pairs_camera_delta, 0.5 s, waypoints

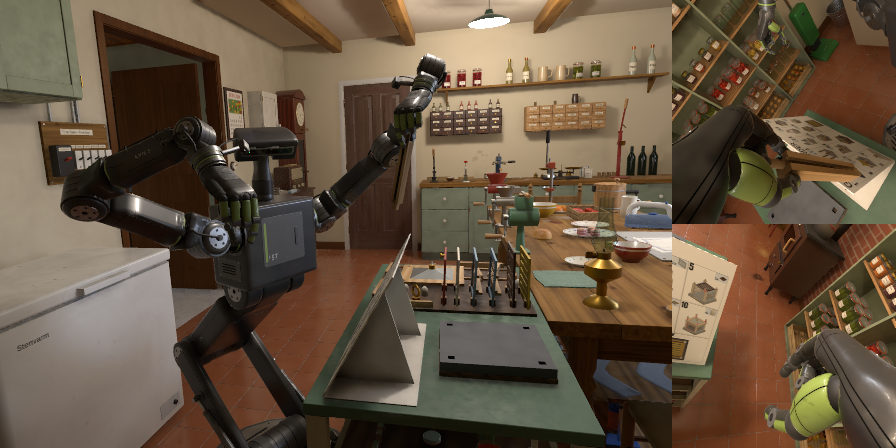R -183 23 874, 4 98 17, 76 8 -65, 22, tips 15 21 124, 15 72 125, 6 43 74, -10 40 66, -21 39 60. L 188 -216 1197, 4 98 17, 66 -16 74, 9, tips 15 -31 124, 15 -65 125, 7 -44 69, -10 -41 62, -21 -40 56. Base. Camera 514, -4 -98 -17

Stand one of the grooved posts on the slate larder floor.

R: position x=+1 y=-1 z=+1 rotation rx=-0.1 ry=+0.0 rz=+0.1 thumb thumb_x=+0 thumb_y=+0 thumb_z=+0 index index_x=+0 index_y=+0 index_z=+0 middle middle_x=+0 middle_y=+0 middle_z=+0 ring ring_x=+0 ring_y=+0 ring_z=+0 little little_x=+0 little_y=+0 little_z=+0 | L: position x=+1 y=+0 z=+1 rotation rx=-0.1 ry=+0.0 rz=+0.1 grip=-9 thumb thumb_x=+0 thumb_y=-5 thumb_z=-1 index index_x=+0 index_y=+4 index_z=-1 middle middle_x=+0 middle_y=+0 middle_z=+0 ring ring_x=+0 ring_y=+0 ring_z=+0 little little_x=+0 little_y=+0 little_z=+0 | base forward=+13 left=-54 turn_left=-3.8
